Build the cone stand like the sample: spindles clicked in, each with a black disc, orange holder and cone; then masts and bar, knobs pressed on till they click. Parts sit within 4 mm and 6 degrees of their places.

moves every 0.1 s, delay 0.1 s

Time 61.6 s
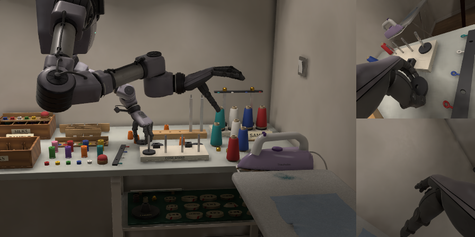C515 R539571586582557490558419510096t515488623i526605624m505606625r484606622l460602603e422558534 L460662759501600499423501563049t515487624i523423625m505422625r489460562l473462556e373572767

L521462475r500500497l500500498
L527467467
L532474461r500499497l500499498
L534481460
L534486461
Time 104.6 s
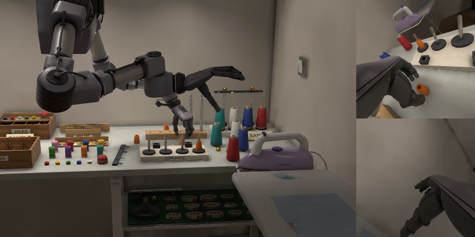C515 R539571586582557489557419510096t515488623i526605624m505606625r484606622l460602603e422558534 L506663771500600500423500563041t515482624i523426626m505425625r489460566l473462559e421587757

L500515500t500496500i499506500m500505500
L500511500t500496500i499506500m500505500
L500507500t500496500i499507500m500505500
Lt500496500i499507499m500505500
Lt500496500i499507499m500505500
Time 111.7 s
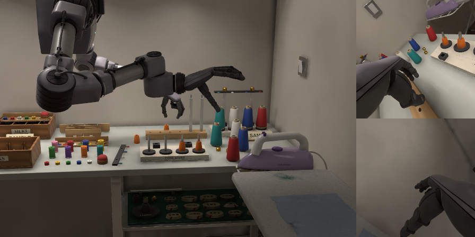C515 R539571586582557490558419510096t515488623i526605624m505606625r484606622l460602603e422558534 L494642789500600500402500519046t515484624i523423626m505423625r489460566l473462559e394573776

L489512550501488500500
L490514548501489500500
L491518546501490500500
L492522539501491500500
L494525528500493500500
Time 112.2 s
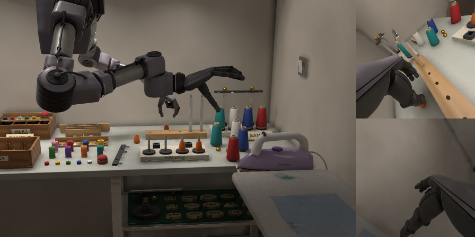C515 R539571586582557489558419510096t515488623i526605624m505606625r484606622l460602603e422558534 L488649815500600500400500498046t515484624i523423626m505423625r489460566l473462559e398569781

L497524517501496500500
L499519508501498500500
L499513503
L499506501
hold
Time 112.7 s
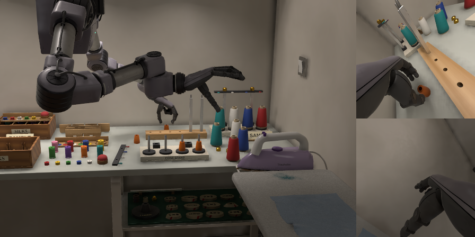C515 R539571586582557489557419510096t515488623i526605624m505606625r484606622l460602603e422558534 L487660824501600500400501490046t515484624i523423626m505423625r489460566l473462559e408573778

hold
L500500499
hold
hold
hold
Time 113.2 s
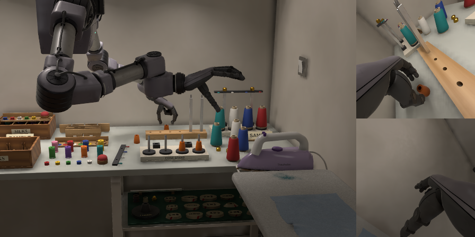C515 R539571586582557489558419510096t515488623i526605624m505606625r484606622l460602603e422558534 L487660824501600500400501490046t515484624i523423626m505423625r489460566l473462559e408573777

L500507500t500497500i500504500m500504500
L500513500500500501500t500495500i500505500m500505500
L501516499i500505500m500505500
L501515500t500496500i499505500m500505500
L500512500t500496500i499505500m500505500
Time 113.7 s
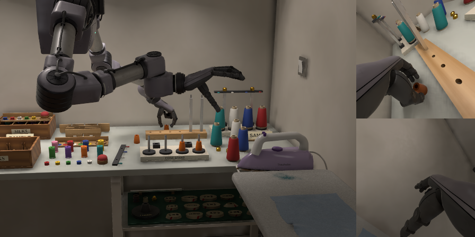C515 R539571586582557489557419510096t515488623i526605624m505606625r484606622l460602603e422558534 L487665824500600500400500490037t515479624i523427625m505428625r489460566l473462559e412575775

L500507500i499506500m500505500
Lt500496500i499506500m500505500
Lt500496500i499506500m500505500
L500500500t500496500i499506500m500505500
Lt500496500i499506500m500505500
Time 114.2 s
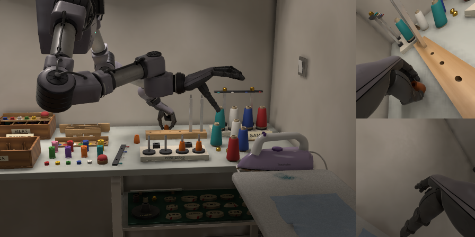C515 R539571586582557489558419510096t515488623i526605624m505606625r484606622l460602603e422558534 L487668824500600500400500490023t515474624i522436626m505435625r489460566l473462559e416576774

Lt500499500i499506500m500503500
Lt500498499i500502499m500501499
Lt501491498i500503498m500503498r500500499l500500499
L500500500t501485496i500505497m500505497r500500497l500500497
L500496500m500505498
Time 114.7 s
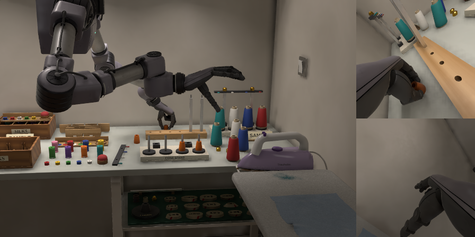C515 R539571586582557489558419510096t515488623i526605624m505606625r484606622l460602603e422558534 L487668824500600500400500490019t515473624i522440625m505438625r489460565l473462558e416576774

L500490498m500506498r500500497
L500483493500501500500t501488497i499506498r500500497l500500498
L500478486500503500500l500500498
L500476474500506500500r500500497l500500498
L501474464500508500500t501486496i499507498m500507497r500499497l500499498
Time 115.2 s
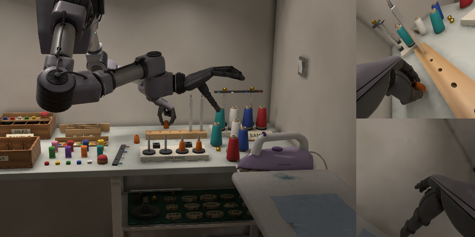C515 R539571586582557490558419510096t515488623i526605624m505606625r484606622l460602603e422558534 L487660820499600501400500493018t515472624i522440625m505438625r489460561l473462555e407574776

L501475454499510500500l500499498
L501479451499511500500r500499498l500499498
L501482449499512500500r500499498l500499498
L501484448499512500500
L502485446499513499500
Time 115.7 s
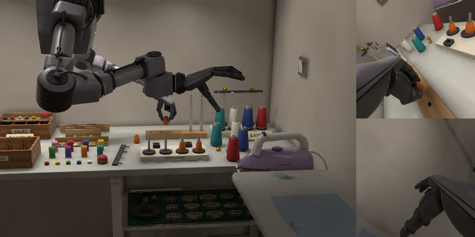C515 R539571586582557489558419510096t515488623i526605624m505606625r484606622l460602603e422558534 L487648795499600501401499513018t515472624i522440625m505438625r488458557l472461552e392571777

L502487446499513499500r500499499l500499499
L502489447499512500500
L502489446500512500500
L501489447500512500500
L501490447499513500500
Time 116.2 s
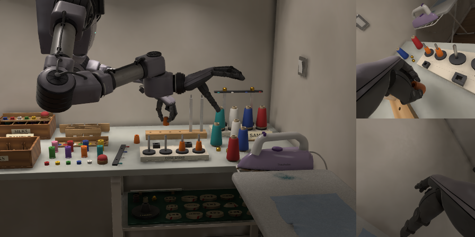C515 R539571586582557489557419510096t515488623i526605624m505606625r484606622l460602603e422559534 L487641766500600501406500535018t515472624i522440625m505438625r488457556l472460551e386577769

L502490446499513501500
L502490446499512501500
L502492449499511500500
L501494453500511500500
L501496459500510500500
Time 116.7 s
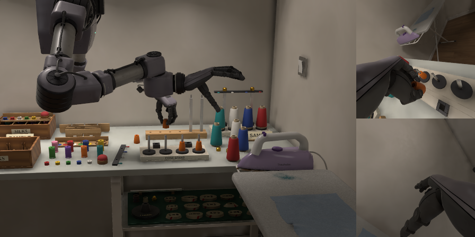C515 R539571586582557489557419510096t515488623i526605624m505606625r484606622l460602603e422559534 L488636737500600500416500555018t515472624i522440625m505438625r488457556l472460551e388590745

L501499467500508500500
L501503481
L500506491499502501500
L500505497
hold
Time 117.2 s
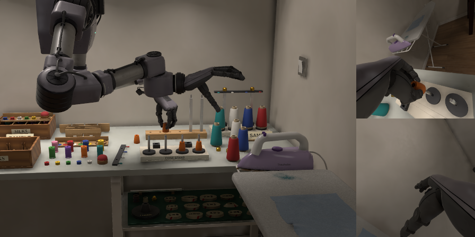C515 R539571586582557489557419510096t515488623i526605624m505606625r484606622l460602603e422558534 L488637725499600500422500563018t515472624i522440625m505438625r488457556l472460551e393596726

hold
hold
hold
L500503501
L500507501
L499510501
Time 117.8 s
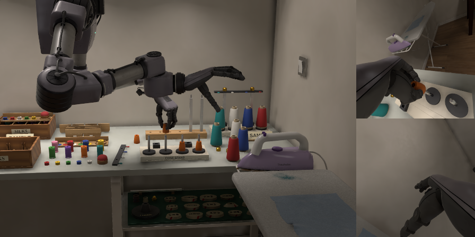C515 R539571586582557489558419510096t515488623i526605624m505606625r484606622l460602603e422558534 L488638725500600500422500563018t515472624i522440625m505438625r488457556l472460551e393596726

L499511500
L500515500
L500520500
L500525500
L500529500
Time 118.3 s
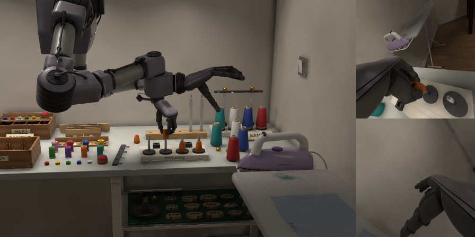C515 R539571586582557489558419510096t515488623i526605624m505606625r484606622l460602603e422558534 L488647725499600500422500563018t515472624i522440625m505438625r488457556l472460551e393596725

L500527500
L500521500
L500515500
L500510500
L500505500
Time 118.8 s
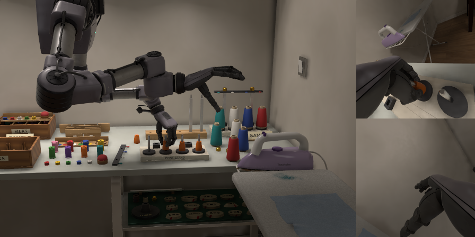C515 R539571586582557489558419510096t515488623i526605624m505606625r484606622l460602603e422558534 L488658725499600500422500563018t515472624i522440625m505438625r488457556l472460551e394596724

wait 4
Lt501493499i500504499m500503499
L500499500t500501500i500501500m500501500
Li500499500m500499500
L500497500
L500490500t500500499i500499500m500499500
